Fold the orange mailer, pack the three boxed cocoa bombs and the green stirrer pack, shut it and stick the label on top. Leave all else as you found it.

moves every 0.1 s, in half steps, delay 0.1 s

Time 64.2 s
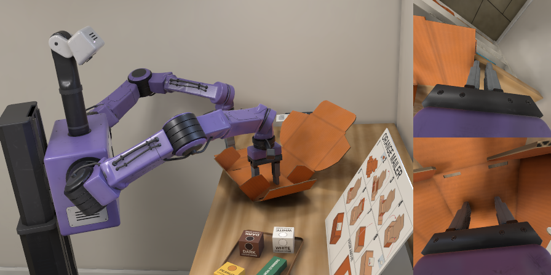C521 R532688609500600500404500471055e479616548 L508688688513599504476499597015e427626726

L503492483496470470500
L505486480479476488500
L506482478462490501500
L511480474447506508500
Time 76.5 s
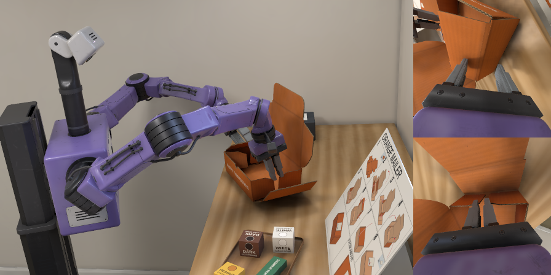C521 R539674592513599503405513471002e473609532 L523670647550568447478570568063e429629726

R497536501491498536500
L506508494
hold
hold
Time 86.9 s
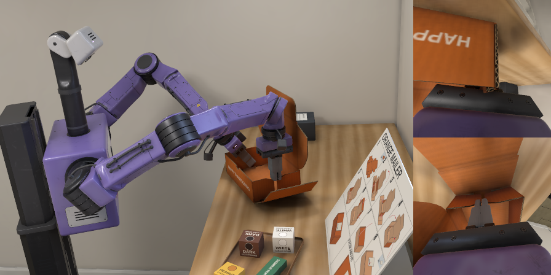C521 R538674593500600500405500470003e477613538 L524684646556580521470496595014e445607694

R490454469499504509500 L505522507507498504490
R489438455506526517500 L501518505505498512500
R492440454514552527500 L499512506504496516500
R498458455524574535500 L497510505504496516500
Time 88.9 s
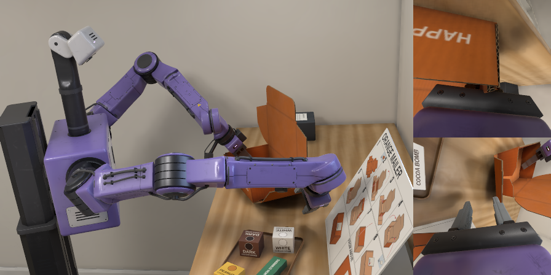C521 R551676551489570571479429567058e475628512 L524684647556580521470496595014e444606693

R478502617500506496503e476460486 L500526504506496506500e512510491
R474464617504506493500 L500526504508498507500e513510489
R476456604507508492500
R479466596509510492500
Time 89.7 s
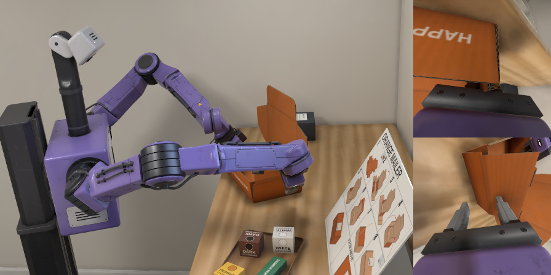C521 R543670583502565576480425564061e467617509 L524684647553582521470495595014e445607694

R486508559494510487503
R489512551485508487500
R491512543479504488500 L502524504506498501500
R494510531483502493500
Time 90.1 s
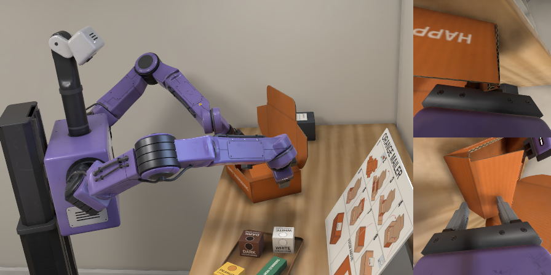C521 R540670592511568572478431569063e465611511 L524684647553582521470495595014e445607694

hold
R503506506496500500500
hold
hold
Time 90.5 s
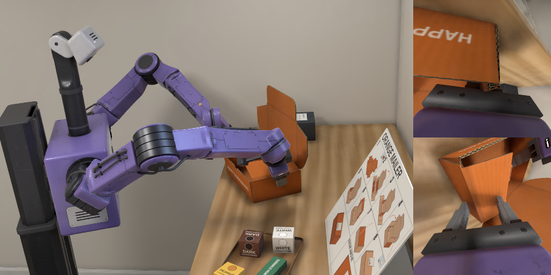C521 R539671594512571569477434572064e465609513 L524684647553582521470495595014e445607694

hold
R502510504483504490500
R501514505464508479494
R501518505448510470500
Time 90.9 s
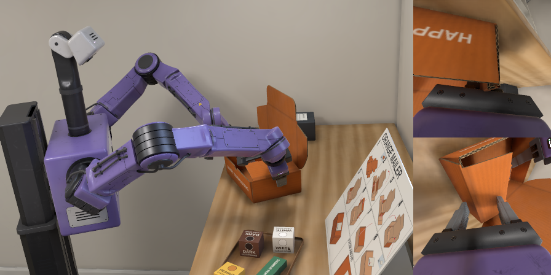C521 R539671594515573566476437574061e465608514 L524684647553582521470495595014e445607694

R503520502442510469494
R504520500443508467500
R504520500445506468495
R505522499447504467500
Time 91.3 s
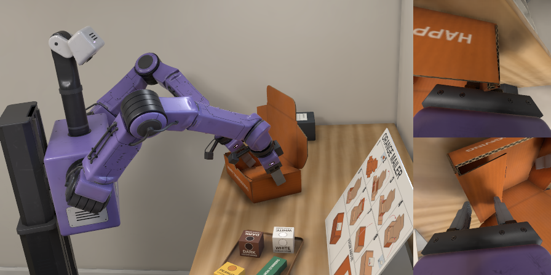C521 R539673595533586540472468591049e459594528 L523684647553582521470495595014e445607694

R504526498454504468497
R506532494463502472500
R508538491472502477494
R508540486479500485500
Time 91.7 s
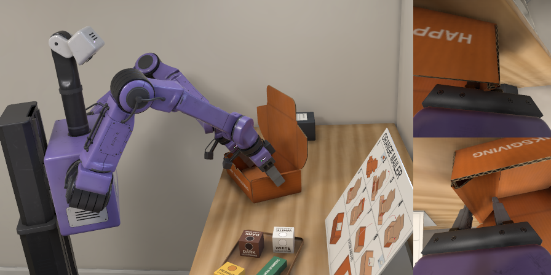C521 R539677594551585516471499596040e449585553 L523684647553582521470495595014e445607694

R507542488483500493493
R507536488
R508534491494500499490
R509524489497500501494
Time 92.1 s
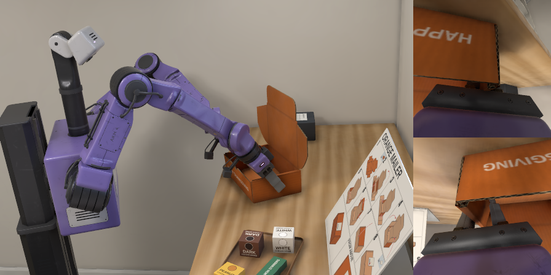C521 R540681592554583511471507595030e448586560 L523684647553582521470495595014e445607694

R508520491497500501490
R508518486
R509512484495502501490
R509510484493502500490
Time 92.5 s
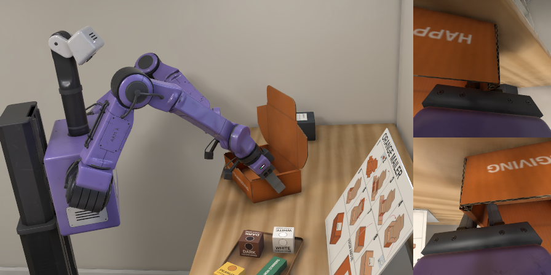C521 R540682592554583513470505595025e449586558 L523684647553582521470495595014e445607694

R510510487493502500490
R509510489493500500490 L503522506
R507512492494500499490
hold
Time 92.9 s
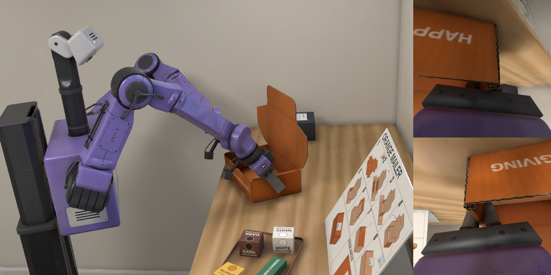C521 R540681591554584512470505595016e449586558 L523684647553583521470495595014e445607694

hold
hold
R506524497496500500497
R506534497
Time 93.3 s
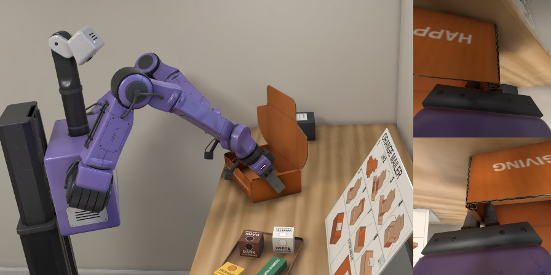C521 R540681590554583511471506595016e449586558 L523684647552583521470495595014e445607694

R505542499
R505544499496500502505
R505542499
R504544498
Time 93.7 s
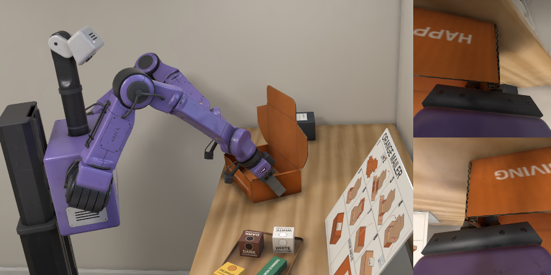C521 R540684590554583511471507595016e450587560 L523684647552583521470495595014e445607694

R505544499497500501500
R505540499
hold
hold
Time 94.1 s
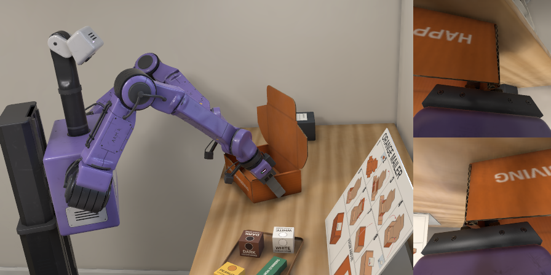C521 R540685590553584510471506596016e451588560 L523684647552583521470495595014e445607694

R507530500 L506518506507500504510
R507524500 L506512506507502511504
R507522500 L506506506505502515500
L509496505502500513489
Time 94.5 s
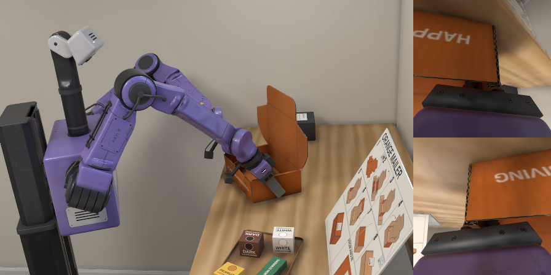C521 R540685590552585510471506596015e451588559 L523685647548585521471492595019e445607693

hold
hold
L509498508506500497500
L514498508508500491500
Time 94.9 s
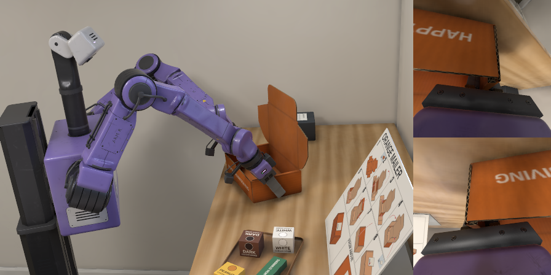C521 R540685590552585511471506596016e451587559 L523684647547586520471493595015e445607693

L514498508509498489500
L511500509
hold
hold
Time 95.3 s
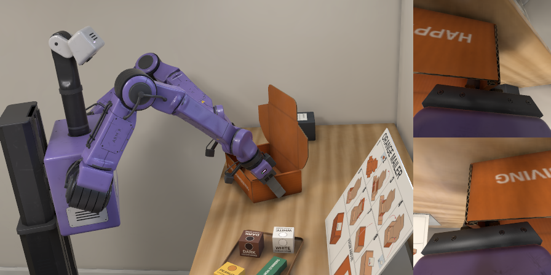C521 R540685590552585510471506596016e451587559 L524684647550584521471493596015e445607693

L508500507506498497500
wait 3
R506514501502498497510 L504510505499498497512
R505506503505498499500 L503516502493498496500
R505498503510498499500 L501510498489500496500
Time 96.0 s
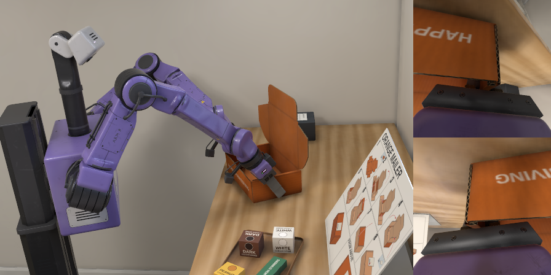C521 R540685590552585511471506596017e451587559 L524684647550584521471493595025e445607693

R505486503510500499500 L500492496490500497500
R500454500508500498500 L493456496493500496500e480488518
R489416498e463472453 L488416497e470474515
R481386496 L480386495e462464513
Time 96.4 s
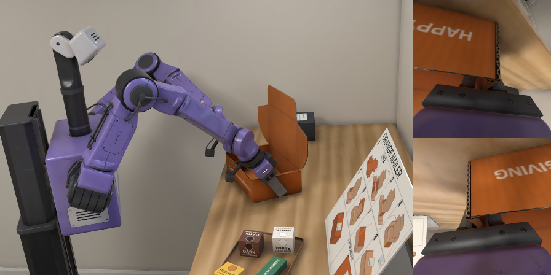C521 R541682591551584515471501596026e449585553 L524682647552584516470500596027e442605697

R478382487499498502504 L479376497e459460506
R487418455490488513500 L483378506e458464508
R494460418478476526504 L491380520e458470513
R500492380467464541500 L494372531e458474517
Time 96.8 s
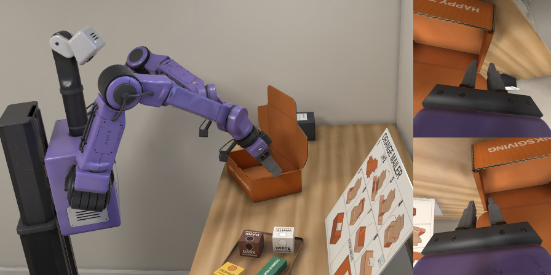C521 R537664587549586515468502595034e444582541 L521661647553583516471501596027e435599699

R500504357460458549505 L495364536e459476515
R498504344458454552500 L492356542e460476509
R498502339457452554504 L491354543e464476502
R498502337455452553500 L491354543e470476496
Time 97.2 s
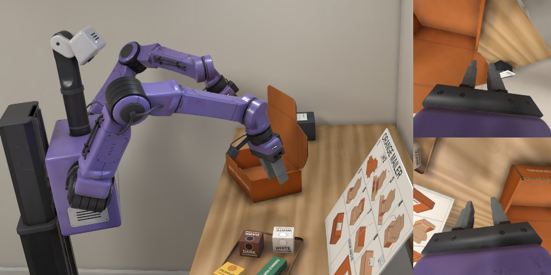C521 R537664564522597503445510583043e452589528 L520638653553584516471501596027e428595701

R499500338455452553505 L493358540e477476489
R501500339455454553500 L493374535e484480484
R501498343456456551503 L494394531
R502496358461460547500 L495430520
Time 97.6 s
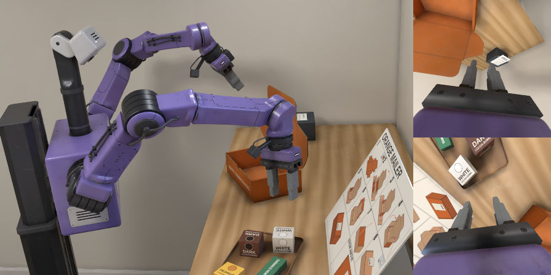C521 R537664541498599484424509565048e459594527 L518618659552584515471501596027e425592700

R502496381466466538500
R501496422478478526500
R501498459488488514500
hold
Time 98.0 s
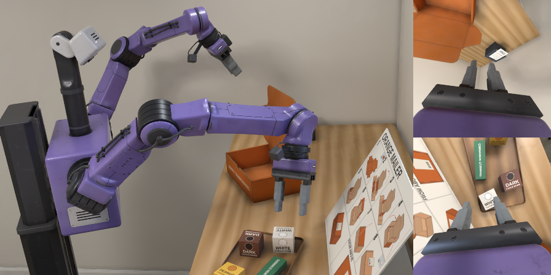C521 R538663519481591463411500546051e466601529 L518609661552584516471500596027e424591698

R499500497
hold
hold
hold
hold
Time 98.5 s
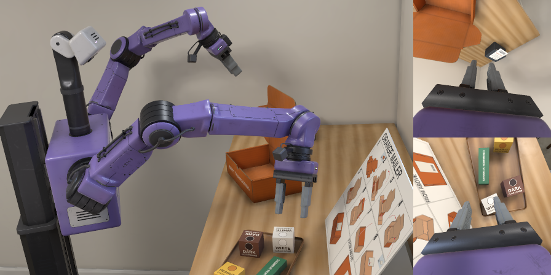C521 R538663518480590461411500545051e466601529 L518609661552584516470500596027e424591698

R498498499 L496498502
R497498498 L495498501
hold
L497498501
hold
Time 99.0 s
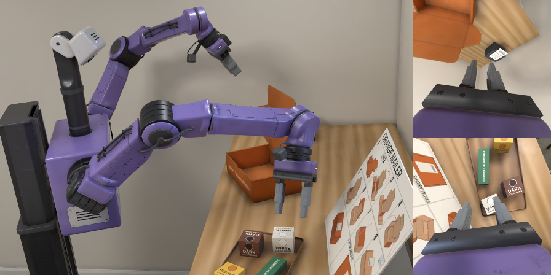C521 R537663518480590461411500545051e466601528 L517609661552584516470500596027e423591698

hold
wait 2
B500500490
B500500473
R498500496 B500500455
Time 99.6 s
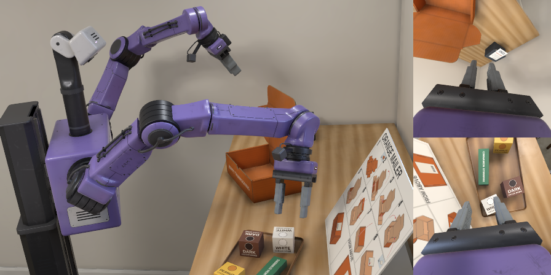C521 R536663516479590461412500547051e464601526 L518609660553584515472501596027e426591697

L500500493 B500500447
L500500493 B500500451
B500500467
L500500504
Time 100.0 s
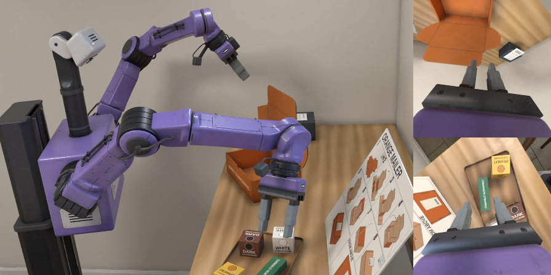C521 R524663497475590465418500557051e455601518 L524609642554584509484500599027e436591691

R503498506 L499500509
hold
hold
hold
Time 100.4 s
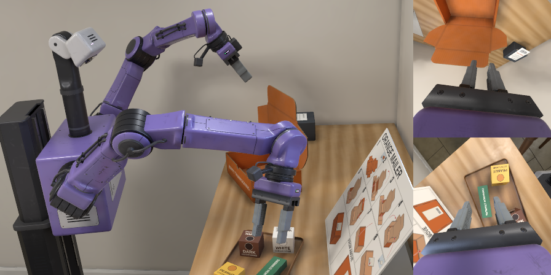C521 R522663494474590465419500559051e453601516 L525609640554584507486500599027e438591690

hold
hold
hold
R498530499
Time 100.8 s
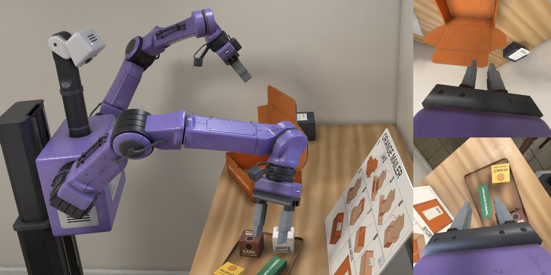C521 R522663494474590465419500559051e453601516 L525609639554584507486500599027e438591690

R497564498
R495592497500502500500
R495596497500502500496
R494584499
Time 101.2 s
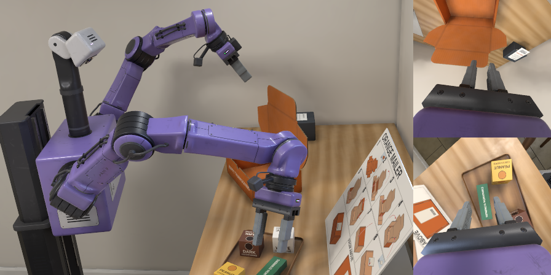C521 R521671494474590465420500559051e454603515 L525609639554584507486500599027e438591690

R496566500500500500496
R497540501
hold
R500506500
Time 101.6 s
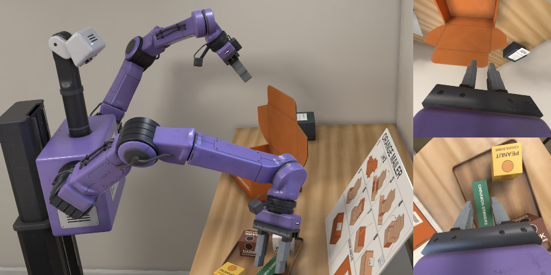C521 R521683494473590465420500560043e456606514 L525609639554584507486500599027e438591690

R500500500500500500496
R500500500
R500500500500500500496
hold
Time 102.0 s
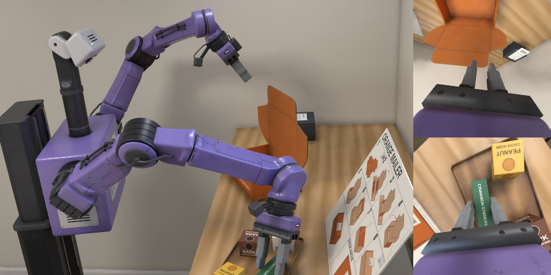C521 R521684494473590465420500560039e456606514 L525609639554584507486500599027e438591690

R500502500500500500496
hold
R500500500500500500496
hold
R500500500500500500496
hold
R500502500
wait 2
R500466500e490490497 L496530528500496500500
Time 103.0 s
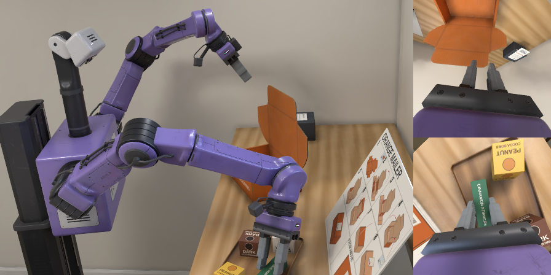C521 R521684494474590465420500560033e456606514 L525609639554584507486500599027e438591690

R499430506500498500500e483478502 L492560558500494500500
R501396535500490500500e473462514 L487592587500490500500
R502390573498476499500 L482604603500490500500
R505414614498450499500 L482610607500488500500
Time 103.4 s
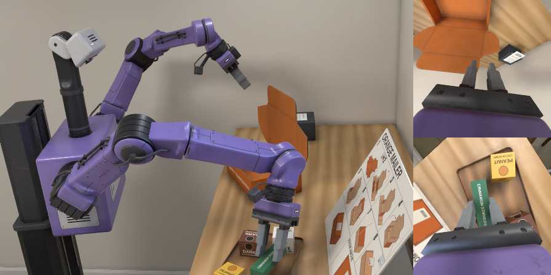C521 R521671498476590464417500556033e453601516 L523621651554583510482500598027e435595702

R508446641500426500500 L483612608499488502500e470560591
R510472658499410502500 L483614606499488502500e470568587
R510482666501402503500 L484612604501488503500e471572582
R512486671500402500500 L484602595502490501500
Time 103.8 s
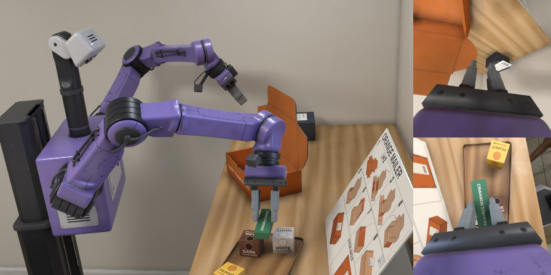C521 R522664519491590457402500520033e449595521 L520637666553584513476501597027e430603714

R512488671502402501500e494490518 L485588582502490501500
R511490673503402499500e503498518 L489558554
R511490673502402501500e511504518
R510490674503402499500e517508522
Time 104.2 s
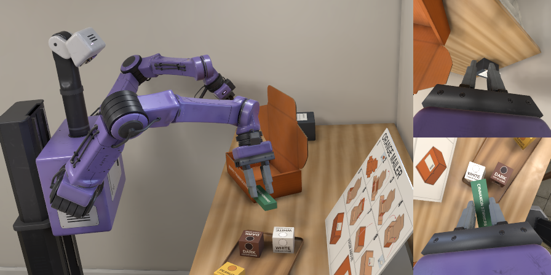C521 R524661552518590460410499457033e448593526 L518651680552584516471500596027e425614724

R509490676502400501500e524512526
R509490679503400499500e530518529
R508488681503400499500e536524533 L500500500
R508488681503402499500e541532537
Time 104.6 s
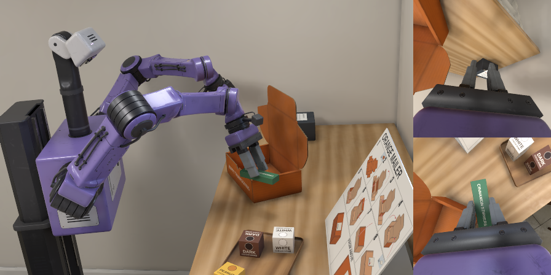C521 R525659581537590476447499415033e452595531 L518651680552584516471500596027e425614724

R506488681503402499500e545538542
R504490680503402499500e548546549
R502498679503404499500e550552557
R503526666503418499500e548558565
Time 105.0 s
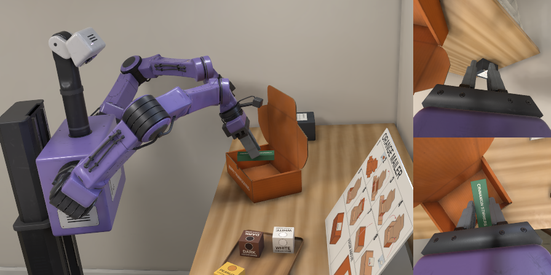C521 R526657607543590496493499400033e458600537 L518651680552584516471500596027e425614724

R502558644503436499500e543562569
R502598596503462499500e538560550
R501620549e531554527
R502618513e525544508
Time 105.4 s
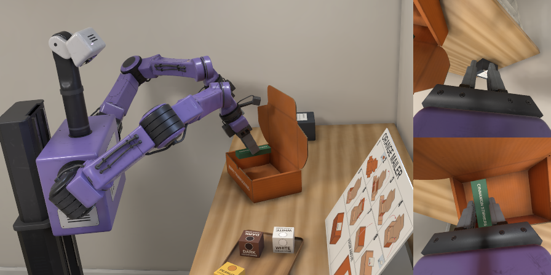C521 R526670631542590512529499404033e466611549 L518651680552584516471500596027e425614724

R501598498
R502564497
R501538498500500500511
hold
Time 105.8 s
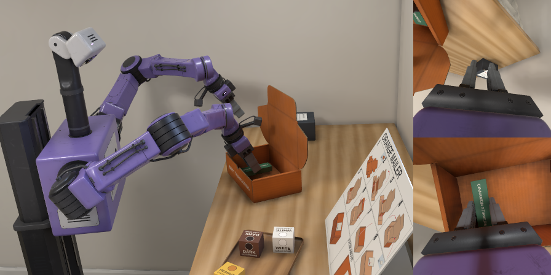C521 R526683631542590513529500404044e468616549 L518651680552584516471500596027e425614724

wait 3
R500500500
hold
hold
R500456500
R498410496500502500504
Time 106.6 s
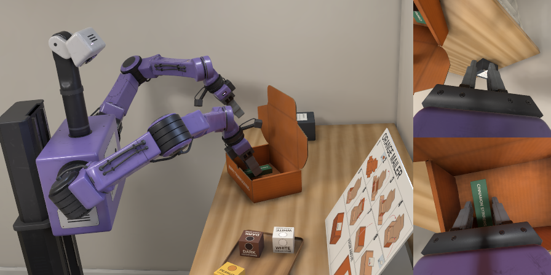C521 R526684630542590513529500404044e468616549 L518651680552584516471500596027e425614724

R498372476502506501500e476454474
R493372448504514505500e473452454
R491402404512538511500e470452427
R487440370518564520505e464454410
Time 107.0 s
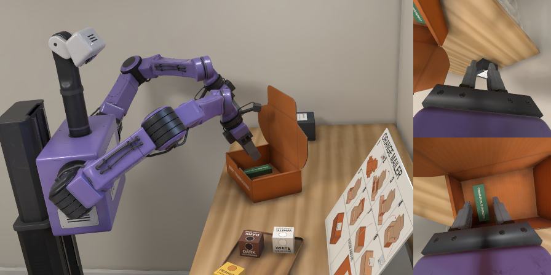C521 R526665626542590512525502403048e464608543 L518651680552584516471500596027e425614724

R484470348524584526500e461460399
R484486340526592527500e456468396
R482492339528596528500e453476398
R481496338527596529505e449482401
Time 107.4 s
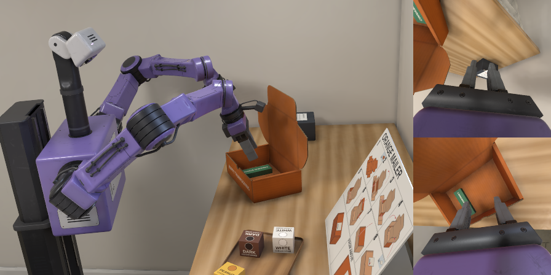C521 R523659602534594508479516404053e457602526 L518651680552584516471500596027e425614724

R481496338527596529500e445490403
R481496338527596529500e443496407
R482496339527596529500e443502411
R481496341527596529505e441508415
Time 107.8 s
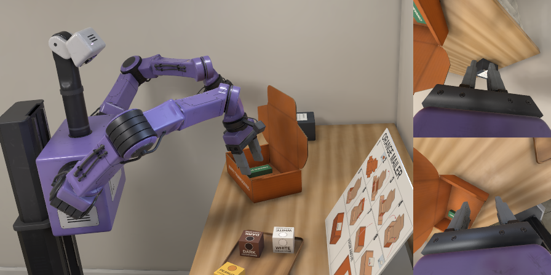C521 R520658575523597508430522432058e448600509 L518651680552584516471500596027e425614724

R481496341527596529500e440512421
R483496342527596529503e441516426
R483494342527598529500e442520432
R484498345525594528500
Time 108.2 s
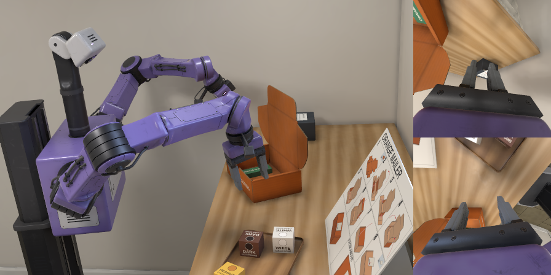C521 R518657553514598513405517475066e440602499 L518651680552584516471500596027e425614724

R486514353521580524500
R487534370517562519500
R492554410510538510500
R496564451
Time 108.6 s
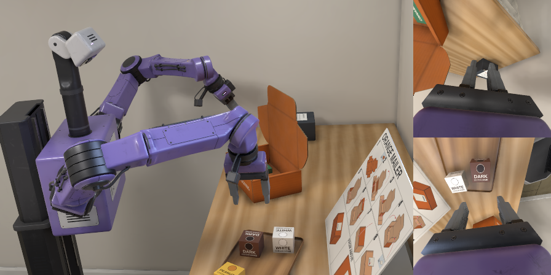C521 R516659526508597523404502527066e431608487 L518651680552584516471500596027e425614725

R498550483501506503500
hold
hold
hold
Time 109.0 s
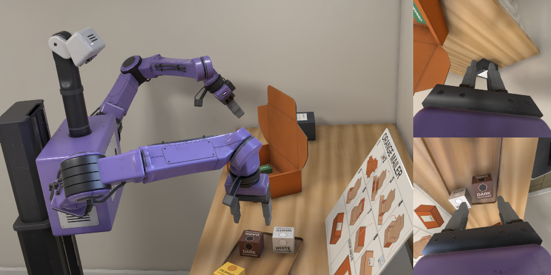C521 R515667522508597523405500532066e431610486 L518651680552584516471500596027e425614724

hold
R494534499500502500500
R488568497500506500496e493530480
R488586497e497536477
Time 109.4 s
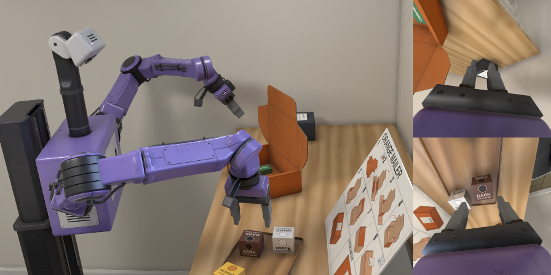C521 R514671522508597523405500533062e430612485 L518651680552584516471500596027e425614724

R492578498500504500497
R498550499
hold
R499508502
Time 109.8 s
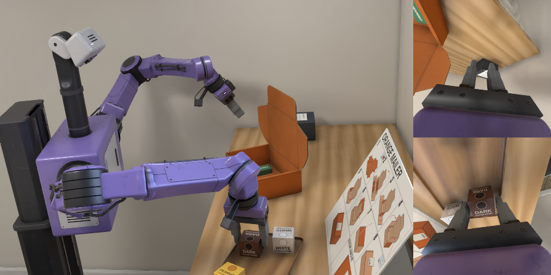C521 R514682522508597523406500534059e431616482 L518651680552584516471500596027e425614724

R500500500500500500496
R498500499
R500500500500500500496
R500502500
